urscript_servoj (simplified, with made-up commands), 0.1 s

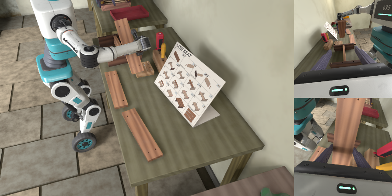R joints 95 84 -101 95 -39 77 -90, 403 -313 181, 2 77 -64, 100 1 4, 80. L joints 98 71 -101 95 -16 70 -87, 433 183 284, -7 -94 -32, -100 7 1, 97. Torso joints 331. Base. Camera -66 -1475 998, 32 64 -70, 90 -44 0
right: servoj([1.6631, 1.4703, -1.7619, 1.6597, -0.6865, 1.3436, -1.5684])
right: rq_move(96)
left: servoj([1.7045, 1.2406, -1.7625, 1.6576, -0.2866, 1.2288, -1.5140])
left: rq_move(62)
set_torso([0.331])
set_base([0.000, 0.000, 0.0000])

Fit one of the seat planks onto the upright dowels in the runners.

right: servoj([1.6264, 1.4519, -1.7416, 1.7358, -0.5602, 1.2368, -1.5490])
right: rq_move(124)
left: servoj([1.6204, 1.2145, -1.7484, 1.6482, -0.1230, 1.2059, -1.6374])
set_torso([0.330])
set_base([0.000, 0.000, 0.0004])
